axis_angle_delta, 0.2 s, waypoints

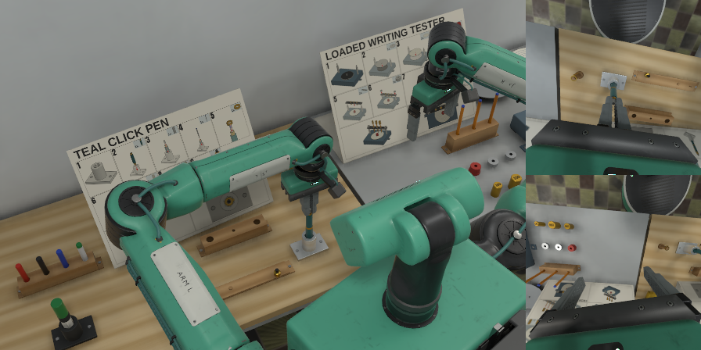R 389 -452 1070, 0 0 -100, 0 100 0, 110. L 440 -141 969, 0 0 -100, 25 97 0, 6. Camera -212 424 2035, 55 -38 -74, -61 -79 -5

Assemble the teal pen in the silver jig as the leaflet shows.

right position: 0.0 0.0 0.0; rotation: -0.70 -0.72 0.05 0.1
left position: 0.0 0.0 0.0; rotation: -0.58 -0.82 0.04 0.4; gripper: 2.2
